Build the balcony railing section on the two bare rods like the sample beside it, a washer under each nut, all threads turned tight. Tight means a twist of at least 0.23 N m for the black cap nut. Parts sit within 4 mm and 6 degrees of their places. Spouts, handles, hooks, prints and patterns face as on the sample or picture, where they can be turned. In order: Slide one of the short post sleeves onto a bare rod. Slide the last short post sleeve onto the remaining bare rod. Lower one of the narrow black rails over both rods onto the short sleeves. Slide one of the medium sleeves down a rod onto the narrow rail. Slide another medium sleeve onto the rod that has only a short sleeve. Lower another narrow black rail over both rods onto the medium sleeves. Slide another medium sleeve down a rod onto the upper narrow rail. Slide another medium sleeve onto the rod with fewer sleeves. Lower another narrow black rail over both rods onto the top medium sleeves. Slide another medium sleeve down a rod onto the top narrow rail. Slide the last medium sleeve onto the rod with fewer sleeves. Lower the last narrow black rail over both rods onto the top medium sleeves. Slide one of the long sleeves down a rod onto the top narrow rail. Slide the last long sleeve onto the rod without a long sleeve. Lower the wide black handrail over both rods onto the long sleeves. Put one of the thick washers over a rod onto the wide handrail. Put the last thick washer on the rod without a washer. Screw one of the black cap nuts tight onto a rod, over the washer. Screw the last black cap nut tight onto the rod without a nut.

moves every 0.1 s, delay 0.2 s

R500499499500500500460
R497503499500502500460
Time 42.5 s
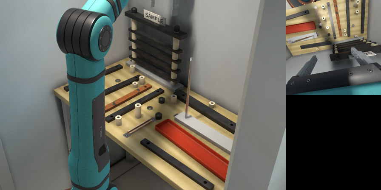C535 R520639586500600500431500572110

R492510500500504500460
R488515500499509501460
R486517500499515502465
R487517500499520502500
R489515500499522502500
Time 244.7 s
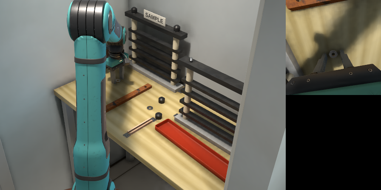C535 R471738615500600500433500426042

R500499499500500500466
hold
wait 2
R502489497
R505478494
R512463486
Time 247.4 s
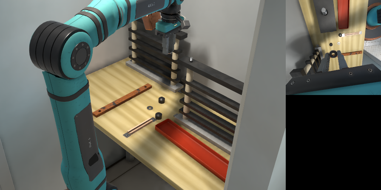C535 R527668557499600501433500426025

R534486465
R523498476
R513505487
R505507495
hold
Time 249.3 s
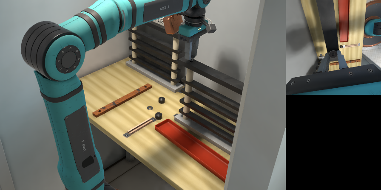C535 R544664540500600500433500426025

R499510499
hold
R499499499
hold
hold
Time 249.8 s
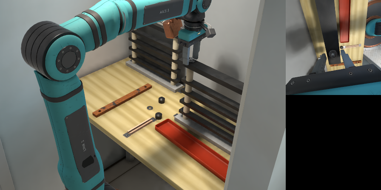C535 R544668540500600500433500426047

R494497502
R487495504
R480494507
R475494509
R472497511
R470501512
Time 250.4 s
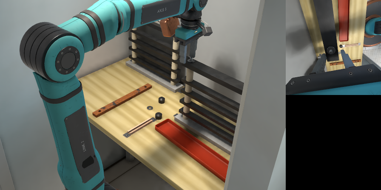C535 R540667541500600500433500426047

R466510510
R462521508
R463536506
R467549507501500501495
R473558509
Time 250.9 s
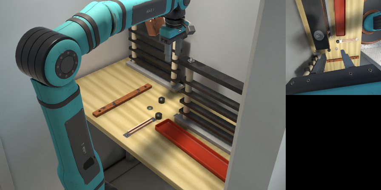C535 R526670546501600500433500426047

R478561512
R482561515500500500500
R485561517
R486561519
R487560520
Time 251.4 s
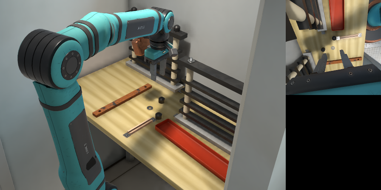C535 R515695551500600500433500426042

R489557519
R490552517
R493540511
R496530505
R499520501
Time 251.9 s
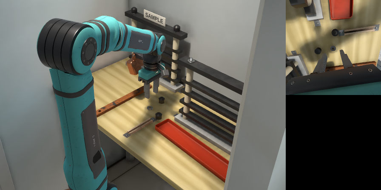C535 R509722560500600499433500426042

R500515499
R500508499
hold
hold
hold
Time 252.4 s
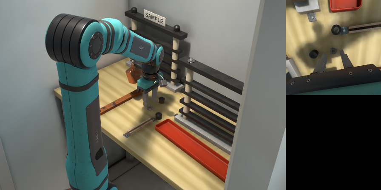C535 R508732561500600500433500426042

R500506500
R500513500
R500517500
R499515499
hold
hold
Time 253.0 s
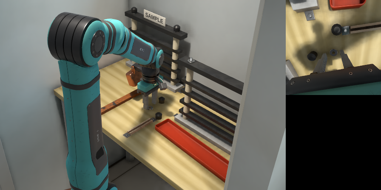C535 R509736562500600500433500426042

R500499499
R500500499500500500460
R500499499500500500460
R500499499500500500470
hold
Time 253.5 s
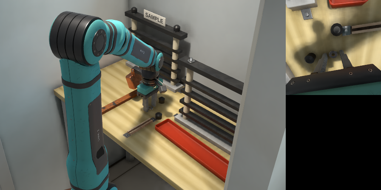C535 R508738561500600500433500426030

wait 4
R500490498
R501479496500498500500
R502463491501495500500
R504452486500491500500
R507444480500488500500
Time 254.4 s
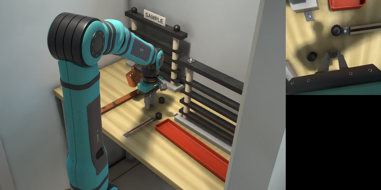C535 R509734561500600500434500425025

R509442477500487500500
R511442474500486500500
R512443472500486500500
R515444470499486500500
R517445469499487500500
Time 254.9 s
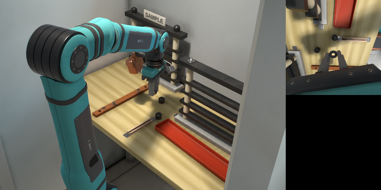C535 R512710552500600501449501414025

R520448468499487499500
R523450466499488499500
R527453464499489499500
R530456463500490500500
R534460463500491500500
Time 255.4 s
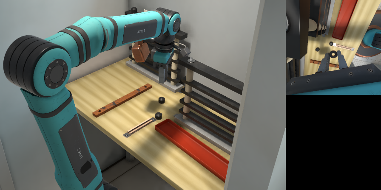C535 R521686537500600500468500405025

R538464462499491499500
R542469462499492499500
R545473463499492499500
R549477464499493499500
R551480465499493499500
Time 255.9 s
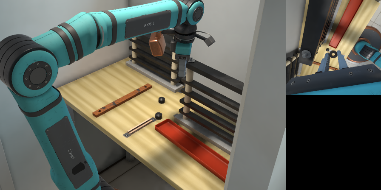C535 R537670521500600501482501402025

R553484466499494499500
R555486467499494500500
R556488468499494500500
R557490469499493499500
R558492470499493499500
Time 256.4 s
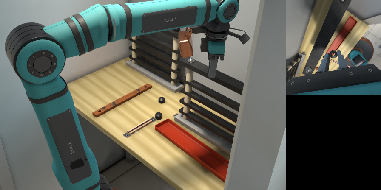C535 R560662506499600501493501400025

R557494471499494499500
R552498474500494499500
R543503479500495499500
R528508486
R515511493
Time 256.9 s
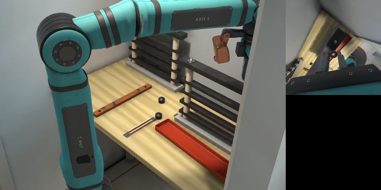C535 R584659493499600501503501400025

R505508497
hold
R499500500
hold
hold
hold
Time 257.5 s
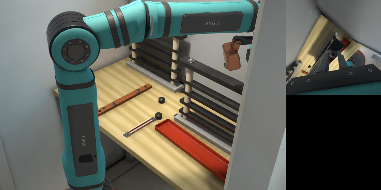C535 R590662491500600500505500400025

R499502500
R498506500
R498509500
R498510500
R499510500
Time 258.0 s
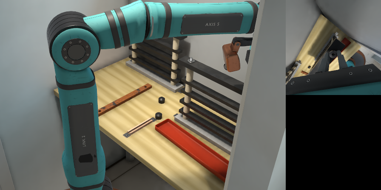C535 R590664491500600500505500400025

R499510500500500500522
R499506500
hold
hold
hold
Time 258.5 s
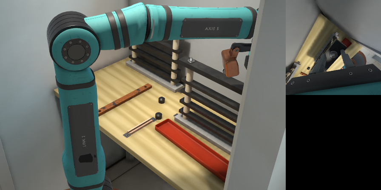C535 R590668491500600500505500400047

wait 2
R493497500
R486495501500499500500
R478493503
R472492505500499500500
R464491507500498500500
R456490509500496500500
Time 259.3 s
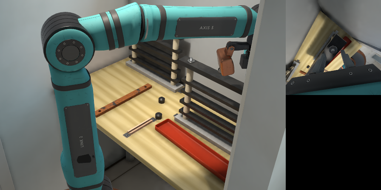C535 R585667491500600500505500400047

R449494512500493500500
R444501516500492500500
R443511518500491500500
R443519519500491500500
R445527519500492501500
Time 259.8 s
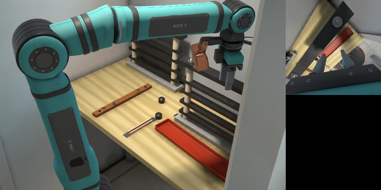C535 R564665497500600500514500401047

R447531519500493501500
R449535519501493501500
R450537519501493500496
R451538520501493500500
R452539521500493501500
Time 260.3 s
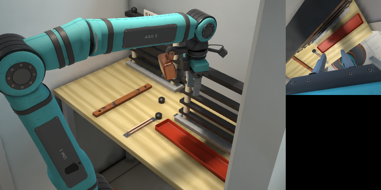C535 R540678506500600500526500403044

R454539523501493501500
R455539525501492501500
R456539527501491501500
R459540530501491501500
R467541535501491500500
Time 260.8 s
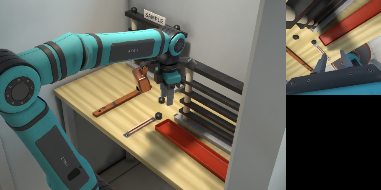C535 R520696516500600500536500407043

R477541541501490500500
R493539546500490501500
R508536549500491501500
R520531545500494501500
R524527537501496500500
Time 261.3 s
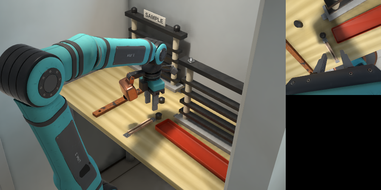C535 R509714533500600500550499413043

R519523523
R510520511501499500500
R503516503
R500513500
R500509500
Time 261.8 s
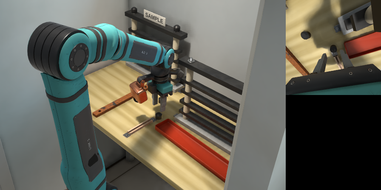C535 R517726545500600500554500416043

hold
hold
hold
R500508499
R500518498
R500523498
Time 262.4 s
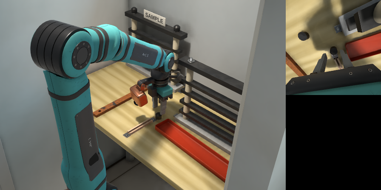C535 R517729546500600500554500416043

R500519499
R499512499
hold
hold
R500498500500500500460
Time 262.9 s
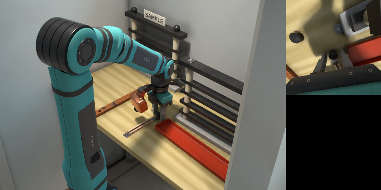C535 R517737545500600500554500416043

R500498500500500500460
R500499500500500500460
R500499499500500500490
R500499499500500500490
R500499499500500500490
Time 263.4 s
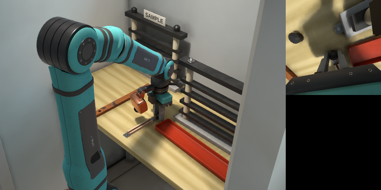C535 R517737545500600500554500416027

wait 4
R497490498500499500500
R493479496
R485465489501498499500
R477457481501497500500
R473451473500496500500
R475449468
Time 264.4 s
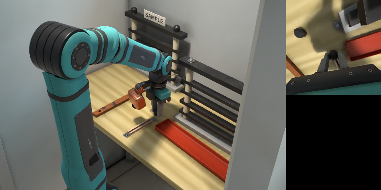C535 R514729543500600500555500417027

R486448465
R498448464500502500500
R514449464500505500500
R527452466500508500500
R537456468499510500500
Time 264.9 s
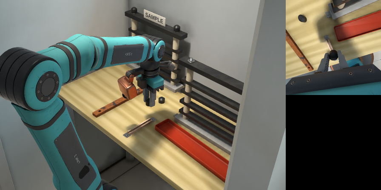C535 R507707529500600501557501418027

R543459470499511500500
R548462472499511499500
R550463473499511499500
R552465473499511499500
R552465473499511499500
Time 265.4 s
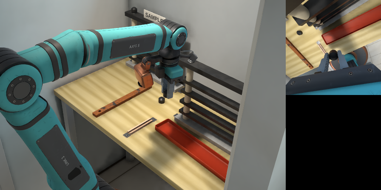C535 R524688515499600501544501410027

R553466474499511499500
R553467474499511500500
R555469475499511500500
R556470475500510500500
R557472477500509499500
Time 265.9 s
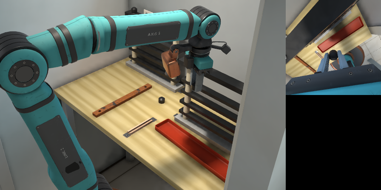C535 R547673504499600500529501404027

R559474478500510499500
R561477481499510499500
R562481482499510499500
R557488485499509499500
R548494488500508499500
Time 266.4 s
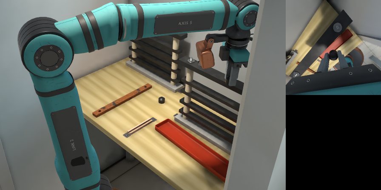C535 R573661495499600501514501401027

R532502492
R517506496
R505507499500501500500
R500503500
R499500500
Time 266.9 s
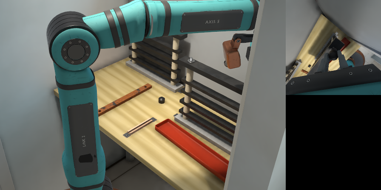C535 R590661491500600500506500400027

hold
hold
R498501500
R498504500
R498506500
R499506500
